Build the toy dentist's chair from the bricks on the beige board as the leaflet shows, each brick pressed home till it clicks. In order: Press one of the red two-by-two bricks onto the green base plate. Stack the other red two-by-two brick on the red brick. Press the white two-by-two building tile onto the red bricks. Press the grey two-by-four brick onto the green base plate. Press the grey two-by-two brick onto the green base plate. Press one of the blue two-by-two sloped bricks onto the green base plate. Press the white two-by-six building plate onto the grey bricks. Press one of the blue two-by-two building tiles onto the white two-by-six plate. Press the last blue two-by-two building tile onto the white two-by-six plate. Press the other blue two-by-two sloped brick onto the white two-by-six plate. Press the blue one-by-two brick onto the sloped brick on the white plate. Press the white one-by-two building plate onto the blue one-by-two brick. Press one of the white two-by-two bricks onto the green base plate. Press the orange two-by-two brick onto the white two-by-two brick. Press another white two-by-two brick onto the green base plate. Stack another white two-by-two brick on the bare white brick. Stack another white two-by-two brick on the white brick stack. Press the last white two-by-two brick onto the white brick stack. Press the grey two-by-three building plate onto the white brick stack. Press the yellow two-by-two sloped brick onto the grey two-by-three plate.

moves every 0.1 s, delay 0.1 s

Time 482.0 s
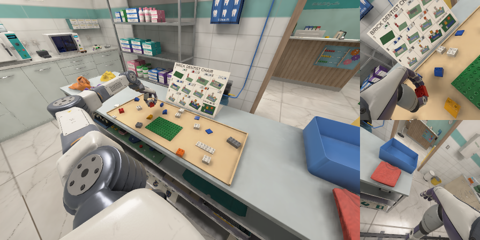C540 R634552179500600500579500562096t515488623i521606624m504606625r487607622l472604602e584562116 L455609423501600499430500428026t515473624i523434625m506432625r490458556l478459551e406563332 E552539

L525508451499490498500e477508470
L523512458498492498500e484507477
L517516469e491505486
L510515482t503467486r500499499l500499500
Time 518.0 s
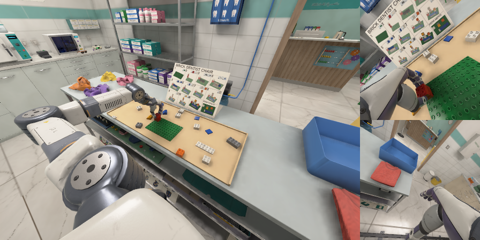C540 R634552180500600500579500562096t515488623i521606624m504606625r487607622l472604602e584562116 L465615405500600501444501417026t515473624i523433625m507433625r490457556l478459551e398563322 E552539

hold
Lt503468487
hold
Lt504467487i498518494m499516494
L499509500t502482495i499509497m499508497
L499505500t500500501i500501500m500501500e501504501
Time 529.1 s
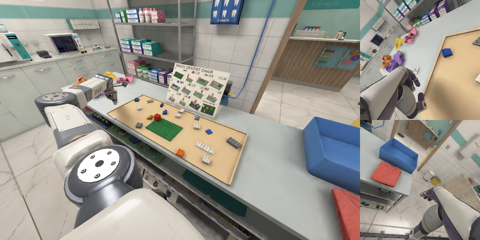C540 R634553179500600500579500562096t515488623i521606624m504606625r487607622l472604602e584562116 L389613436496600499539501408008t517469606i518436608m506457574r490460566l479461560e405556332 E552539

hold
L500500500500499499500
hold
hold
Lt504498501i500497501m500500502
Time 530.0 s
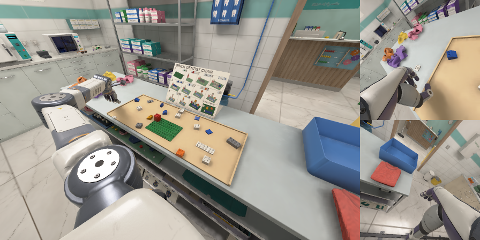C540 R634553179500600500579500562096t515488623i521606624m504606625r487607622l472604602e584562116 L389613436500600500543500410021t560442603i518386616m504426623r488448604l479460580e405556331 E552539

Lt497454470i508472482m500426484r495413499l479424512
Lt489473481i505489490m501470482r499452482l488443485
Lt491488491i503497496m501490491l497476484
Lt494497499m500494494r500492492l501492492
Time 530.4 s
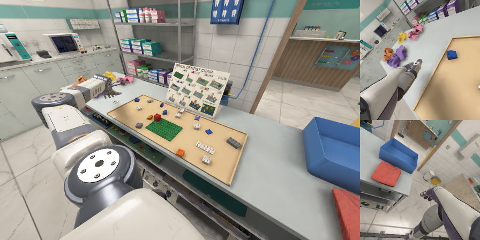C540 R634553179500600500579500562096t515488623i521606624m504606625r487607622l472604602e584562116 L389613436500600500543500410028t559397573i526357598m504352607r483362604l459381589e405556331 E552539

L498510505501500500500t497499501m500495495r500494493l501496496
L495526515502499501500t498500502
L493535521503499502500
L493532521r500499500
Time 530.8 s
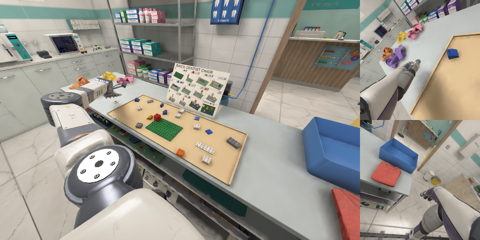C540 R634553179500600500579500562096t515488623i521606624m504606625r487607622l472604602e584562116 L387622440499600502544502410030t556396575i526357597m504347602r483356597l460377585e410557337 E552539

L493522515503499501500t501500500
L495511509
L497505502t501500500
Lt499499500
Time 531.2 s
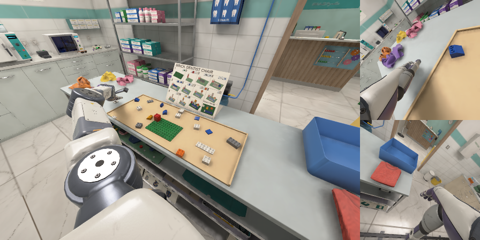C540 R634553179500600500579500562096t515488623i521606624m504606625r487607622l472604602e584562116 L385628444498600505544505411030t557397575i526357597m504347602r483355598l460377585e418559344 E552539

Lt499500500
Lt501500500
Lt498499500
L500501500t499499500
L501505498t501500500
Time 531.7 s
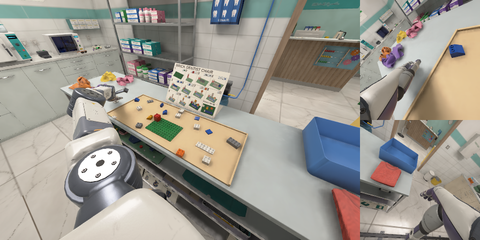C540 R634553179500600500579500562096t515488623i521606624m504606625r487607622l472604602e584562116 L385628444498600505544505411030t556396575i526357597m504347602r483355598l460377585e418559344 E552539

L502509496
L502511496t499500500
L501510498500500501500t497499500
L501507499t496498500
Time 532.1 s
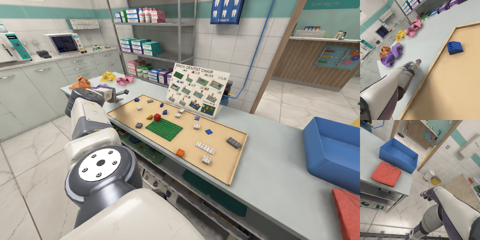C540 R634553179500600500579500562096t515488623i521606624m504606625r487607622l472604602e584562116 L386632443498600505544505411030t557397574i526357597m504347602r483355598l460377585e418559343 E552539

Lt499499500
hold
hold
L499501500t497499500m501501501
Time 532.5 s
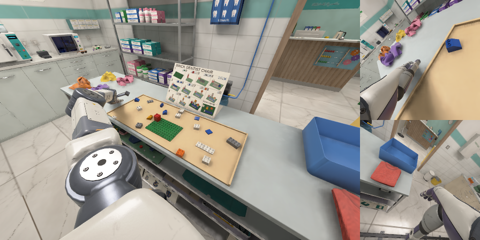C540 R634553179500600500579500562096t515488623i521606624m504606625r487607622l472604602e584562116 L386633443497600505544506411030t556396574i526357597m504346601r483355598l460377585e418559343 E552539

L499502499499500499500t496499500
L499501496t498499500m500501502
L499500493498500499500t502501500
L497499490498501498500m500503503
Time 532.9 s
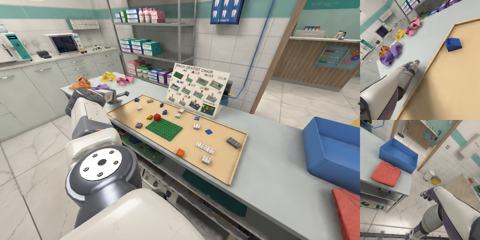C540 R634553179500600500579500562096t515488623i521606624m504606625r487607622l472604602e584562116 L385633442498600504544504411029t554395574i526357597m505345601r483355598l460377585e416559342 E552539

L496498487497501498500m500501501
L494497483496501497500m499501501e484494486
L494496481496501497500m499503503e483492485
L492495479496501496500
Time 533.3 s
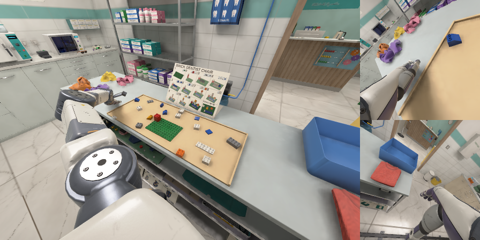C540 R634553179500600500579500562096t515488623i521606624m504606625r487607622l472604602e584562115 L383632436501600500543500410030t555396574i526357597m505346601r483355598l460377585e410557337 E552539

L493495479496501496500
L492496479495501496500m500502502
L493496479495501497500m500502502
L493496479495501497500
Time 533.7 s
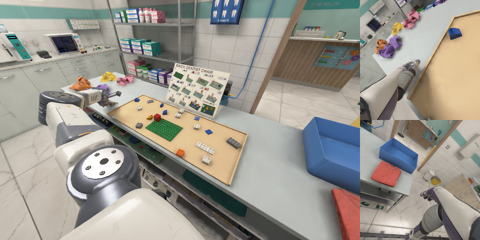C540 R634553179500600500579500562096t515488623i521606624m504606625r487607622l472604602e584562115 L380630427505600495542493409029t555396574i526357597m505347602r483355598l460377585e404555331 E552539

L494497478496501497500m499502503
L495498478497501497500m499501502
L497500478499501498500
L499501479499501498500
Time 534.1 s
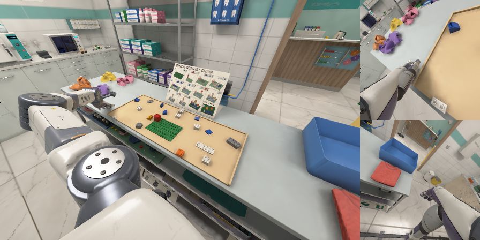C540 R634553179500600500579500562096t515488623i521606624m504606625r487607622l472604602e584562116 L379628418508599491540489409029t555396574i526357597m504347603r483355598l460377585e398552323 E552539

L501501480500501498500m500501501
L503501483m500501501
L504501486500501499500
L505501489499501499500m500502502
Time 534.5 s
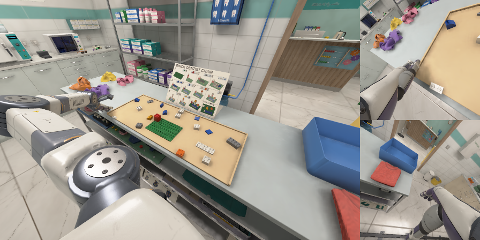C540 R634553179500600500579500562096t515488623i521606624m504606625r487607622l472604602e584562116 L380628411509599492538489408030t555396574i526357597m504346601r483355598l460377585e394550316 E552539

L504501492
L502499497
L500497499
L500491500
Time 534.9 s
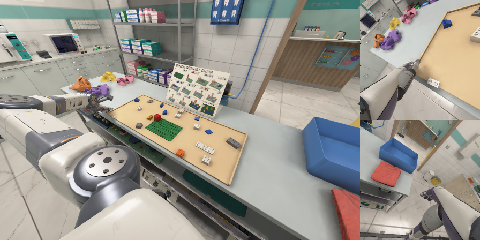C540 R634553179500600500579500562096t515488623i521606624m504606625r487607622l472604602e584562115 L380628409509599492538489408029t555396574i526357597m504347602r483355598l460377585e393548314 E552539

L499483502500501500500
L494477514500505506500m501500500
L488476527501510511500m500499499
L486484533501512513500m500498498
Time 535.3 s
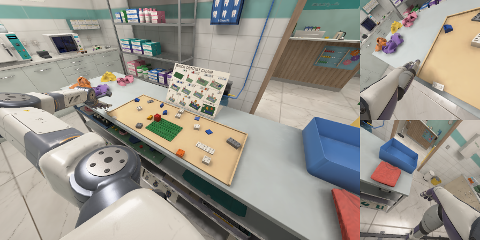C540 R634553180500600500579500562096t515488623i521606624m504606625r487607622l472604602e584562116 L378620414502600492533491406029t555396574i526357597m504348603r483355598l460377585e395548317 E552539

L486492532501511513500
L487497529501511513500
L487496527501511513500
L487496527502510513500
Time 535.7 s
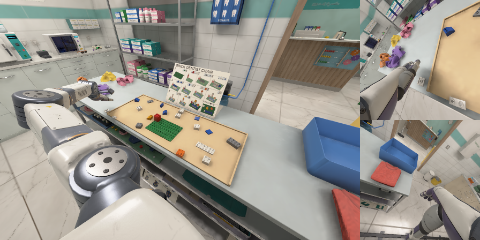C540 R634553179500600500579500562096t515488623i521606624m504606625r487607622l472604602e584562115 L372617426484598494518497402030t555396574i526357597m504346602r483355598l460377585e402552327 E552539

L488497526502510512500
L492499517
hold
L498500501500500501500
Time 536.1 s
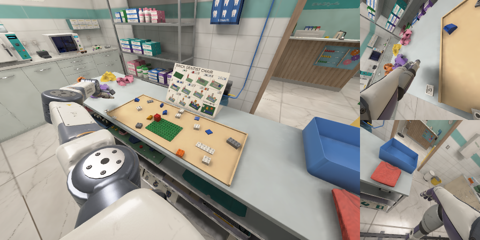C540 R634553179500600500579500562096t515488623i521606624m504606625r487607622l472604602e584562115 L368617433473596497510500400030t555396574i526357597m504346602r483355598l460377585e407555334 E552539

hold
hold
L501500500
hold
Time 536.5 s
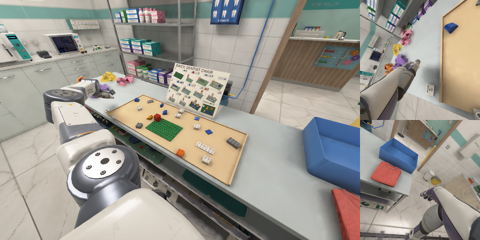C540 R634553179500600500579500562096t515488623i521606624m504606625r487607622l472604602e584562115 L368617433472596497510500400030t555396574i526357597m504346602r483355598l460377585e408555334 E552539

hold
hold
Lt504502501i500501502m500502502
Lt518518511i496509510m499523517r500508507l500502502
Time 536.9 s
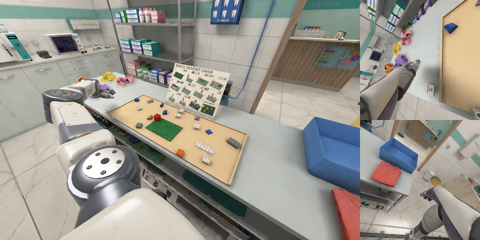C540 R634553179500600500579500562096t515488623i521606624m504606625r487607622l472604602e584562115 L368616433472596497510500400030t556397575i526357597m504347602r483355598l460377585e407555334 E552539

Lt521547529i492518517m499569522r502550523l502519514
Lt500574543i491527520m501599489r506592503l511561515
Lt458588539i493526516m503578458r507589463l517578484
Lt444570521i496520510m502537453r504550451l513557462
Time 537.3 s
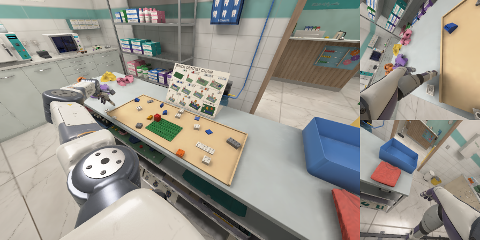C540 R634553179500600500579500562096t515488623i521606624m504606625r487607622l472604602e584562115 L368616433472596497510500400038t562470620i516384619m505449599r488448602l468441598e407555334 E552539

Lt459539505l511520462
Lt483519497i500504502m500501492
Lt490508498m500500498r500500494
L500501501500504501500t493488500i500511502l501500498
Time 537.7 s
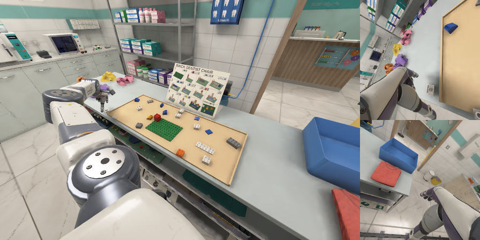C540 R634553179500600500579500562096t515488623i521606624m504606625r487607622l472604602e584562115 L368616433472596497510500400070t520511624i515395624m506456575r490460570l479461561e407555334 E552539

L500504502501510503500t495488501i500512501l500500499
L500506502501515504500t499489500i500511500
L500507502501516505500t500493496i500505498
L500506502500516505500t500490489i500509488
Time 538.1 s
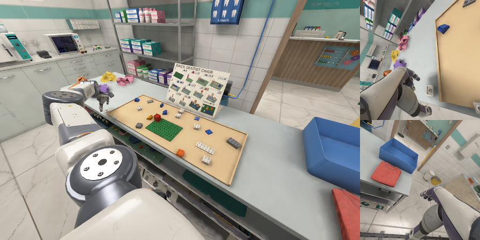C540 R634553179500600500579500562096t515488623i521606624m504606625r487607622l472604602e584562115 L368618434468595503493501400048t515496624i515410625m506456575r490460567l478461560e407556334 E552539

L500506502500515505500t501488483i501512482
L500505502500513504500t500493488i501509485
L500504501501511503500t500496493i500502493
L500504501501507502500t499499499i499500501m500500499r500499499
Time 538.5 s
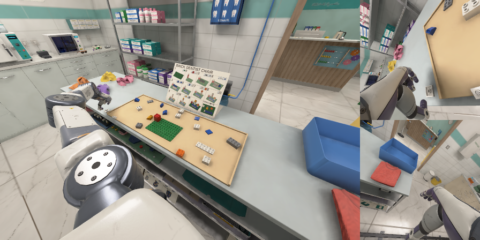C540 R634553179500600500579500562096t515488623i521606624m504606625r487607622l472604602e584562115 L368620435463592510474500403030t516485608i516422608m506456575r490460567l478461560e407559334 E552539

L500506500500504501500t500494499i500504500m500500497r500499498l501500498
L500509500t500499500i501502499m500500499r500500499l501500500
L500510500t500496499i501505497m500500498r500500498l500500498
L500511500t500502499i500498499m500500502r500500501l500500501
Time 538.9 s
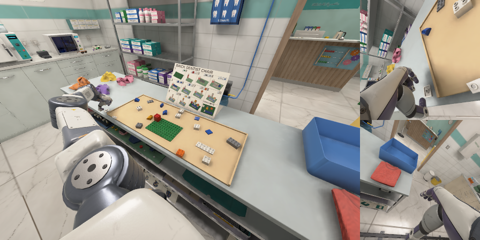C540 R634553179500600500579500562096t515488623i521606624m504606625r487607622l472604602e584562115 L367623435463592511471500404026t516481608i517425607m506456573r490460565l479461559e408561335 E552539

L500512500
L500512500
L500512500
L500510500
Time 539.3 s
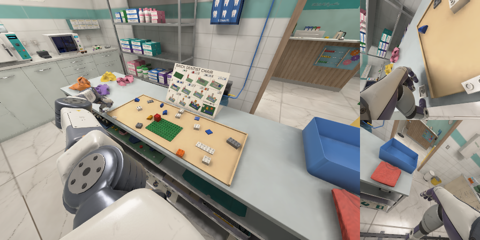C540 R634553179500600500579500562096t515488623i521606624m504606625r487607622l472604602e584562115 L368628435463592511471500404028t516483607i516423607m506456574r490460566l479461559e410563336 E552539

L500508500
L500505501
hold
L500501500
